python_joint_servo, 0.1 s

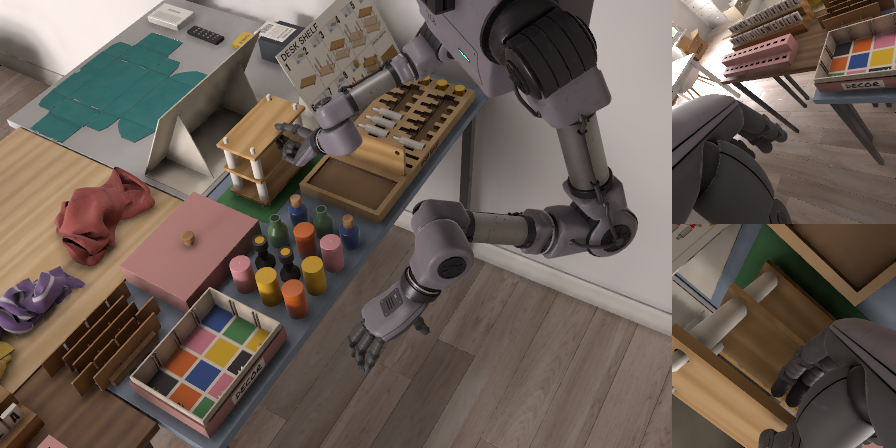R joints -24 14 99 131 54 82, 313 -446 182, 61 -79 10, 1 -12 -99, 28, tips 15 25 124, 22 68 125, 5 68 125, -11 41 66, -27 38 59. L joints -22 12 136 8 -81 0, 333 301 322, -6 7 -100, -99 13 7, 96, tips 15 12 123, 26 -105 124, 5 -106 125, -16 -106 122, -40 -102 103. Torso joints 725. Base. Camera 564 931 1377, -17 -65 -75, -93 35 -9
right.servo_j([-0.421, 0.238, 1.727, 2.281, 0.945, 1.435])
right.gripper.move(0.028)
right.move_thumb(0.015, 0.025, 0.124)
right.move_index(0.022, 0.068, 0.125)
right.move_middle(0.005, 0.068, 0.125)
right.move_ring(-0.011, 0.041, 0.066)
right.move_little(-0.027, 0.038, 0.059)
left.servo_j([-0.381, 0.214, 2.378, 0.144, -1.406, 0.007])
left.gripper.move(0.096)
left.move_thumb(0.015, 0.012, 0.123)
left.move_index(0.026, -0.105, 0.124)
left.move_middle(0.005, -0.106, 0.125)
left.move_ring(-0.016, -0.106, 0.122)
left.move_little(-0.040, -0.102, 0.103)
torso.move(0.725)
base.move(0.000, 0.000, 0.000)

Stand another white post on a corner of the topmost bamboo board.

right.servo_j([-0.462, 0.187, 1.763, 2.225, 0.942, 1.440])
right.move_index(0.023, 0.068, 0.125)
right.move_middle(0.005, 0.069, 0.125)
base.move(0.000, 0.000, 0.001)
